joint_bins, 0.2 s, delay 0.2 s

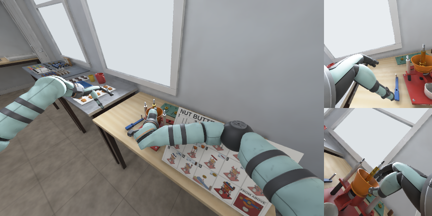R joints 85 15 -81 91 42 -116 143, 558 86 1024, 63 2 -78, 77 -12 63, 26, tips 13 20 105, 20 59 105, 6 59 105. L joints 46 71 -19 91 108 -66 41, 580 325 1108, 12 -50 -86, -98 7 -17, 81, tips 13 9 103, 20 -87 105, 5 -88 106. Torso joints 273. Base. Head 4 32. Camera 133 9 1414, 79 6 -61, 7 -100 0

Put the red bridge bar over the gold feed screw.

134 153 137 150 138 163 105 83 128 128 128 128 128 128 128 128 128 128 128 128 128 128 128 128 255 128 128 128 128 128 128 128 128 128 128 128 128 128 128 128
